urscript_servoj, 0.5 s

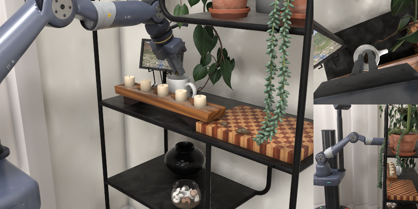R joints -93 62 30 -4 59 7, 35 749 117, 3 47 -88, 100 -5 1, 15. Torso joints 406. Camera 945 -189 438, -70 64 -32, 68 73 -3
servoj([-1.6215, 1.0839, 0.5269, -0.0664, 1.0378, 0.1171])
rq_move(220)
set_torso([0.406])

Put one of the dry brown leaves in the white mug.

servoj([-1.6185, 1.2380, 0.3426, -0.0559, 1.1514, 0.1120])
rq_move(224)
